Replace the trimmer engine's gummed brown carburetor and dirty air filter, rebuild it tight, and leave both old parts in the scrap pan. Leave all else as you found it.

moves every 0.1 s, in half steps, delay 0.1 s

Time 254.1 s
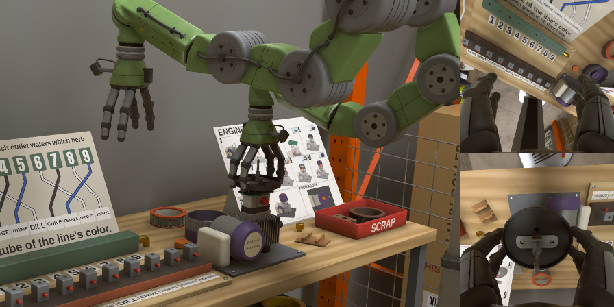C513 R523613698501600500427500432105t519439648i518560647m482560648r482440648e587569659 L450578655500600500531500595126t518574647i518426647m482426647r482574647e507532605

R501498498i501474501m501474501r501527501
R501506498i501474501m501474501r501527501
R501514498i501474501m501474501r501527501
R503520499i501474501m501474501r501527501
R501520498t499512502i501480502m501481502r501520502
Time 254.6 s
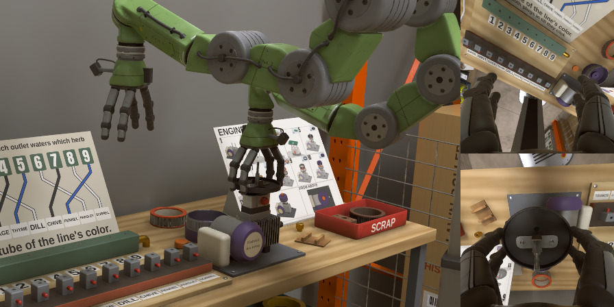C513 R523616698501600500427500432105t519439648i518560648m482560648r482440648e587569659 L450578655500600500531500595126t518574647i518426647m482426647r482574647e507532605

R501512498t500504501i500493501m500494501r500507501
R501504498t500499500i500501500m500501500r500499500
Rt500499500m500501500r500499500
Rt500499500i500502500m500502500r500499500
Rt500498500i500502500m500502500r500498500
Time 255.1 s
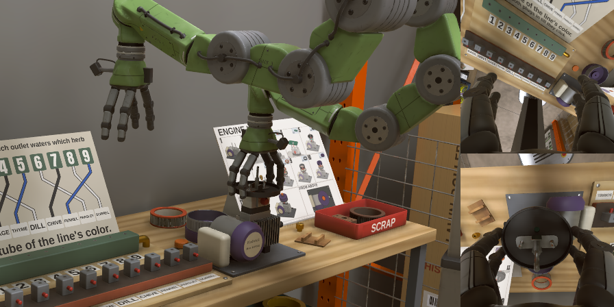C513 R523618698500600500427500432109t519437647i518562647m482562647r482437647e587571659 L450578655500600500531500595126t518574647i518426647m482426647r482574647e507532605

Rt500494500i500505500m500505500r500495500
Ri500506500r500494500
Ri500503500r500497500
Rt500500499i500501499m500502499
Rr500500499
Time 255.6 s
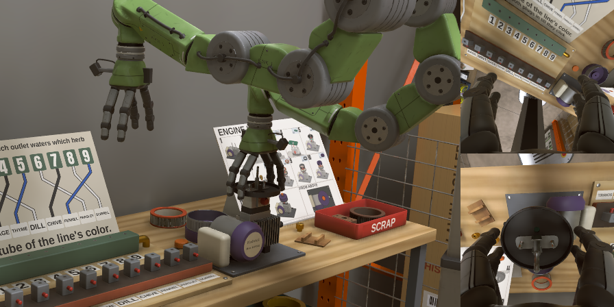C513 R523618698501600500427500432121t519431647i518568647m482567647r482432647e587571659 L450578655500600500531500595126t518574647i518426647m482426647r482574647e507532605

hold
Ri500501500
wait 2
R503476499
R501454504t500503500i500497500m500497500r500503500
R494450523t500509500i500492500m500491500r500509500
